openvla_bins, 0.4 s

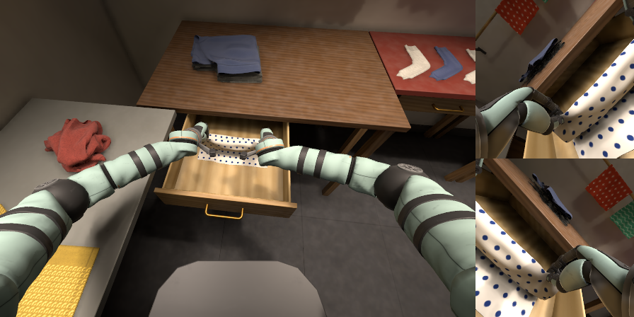R 95 -55 742, 3 30 95, 12 -95 30, 0, tips 14 40 102, 18 48 105, 5 46 105. L -123 -77 755, 3 31 95, -12 95 -30, 0, tips 15 -38 103, 19 -47 105, 7 -43 104. Base. Head 0 49. Camera 1319, 0 -53 -85

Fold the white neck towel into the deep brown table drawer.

127 151 133 128 128 128 0 128 128 128 128 128 128 128 128 128 127 152 134 128 128 128 0 128 128 128 128 128 128 128 128 128 128 128 128 128 128
